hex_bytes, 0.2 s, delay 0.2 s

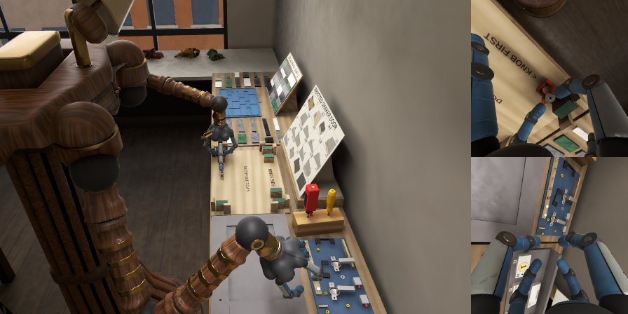R 188 890 679, 54 82 19, 78 -40 -48, 56, tips 0 -38 178, 37 0 179, 0 38 179, -38 0 179. L -81 1050 1540, 0 100 0, -100 0 -5, 31, tips 0 25 163, 144 0 160, 0 -25 163, -144 0 159. Base. Camera 1097, 0 57 82, 100 1 0

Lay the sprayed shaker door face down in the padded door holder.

800800800800800800B728008008008008008008008008008008008007F37EE6D181680F856CBA80084C7FF8008008008007B5801800800800800800800
